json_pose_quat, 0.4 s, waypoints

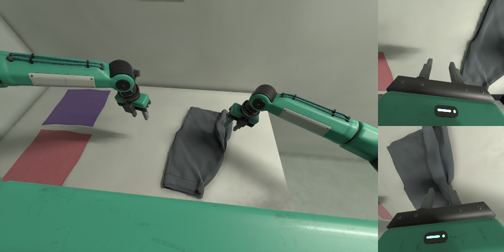R 551 -140 908, 7 30 -95, -16 -94 -31, 36. L 517 249 980, 9 1 -100, -18 -98 -2, 44. Base. Head 6 54. Camera 128 7 1482, 58 6 -82, 10 -100 0
{"right": {"position": [0.551, -0.140, 0.908], "rotation": [0.157, -0.984, 0.087, -0.024], "gripper": 0.036}, "left": {"position": [0.517, 0.249, 0.980], "rotation": [0.007, -0.995, 0.090, -0.043], "gripper": 0.044}, "base": [0.000, 0.000, 0.000], "head": [0.100, 0.950]}

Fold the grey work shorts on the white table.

{"right": {"position": [0.628, -0.103, 0.894], "rotation": [0.005, -0.998, 0.055, -0.001], "gripper": 0.041}, "left": {"position": [0.517, 0.250, 0.980], "rotation": [0.006, -0.995, 0.090, -0.043]}, "head": [0.099, 0.949]}
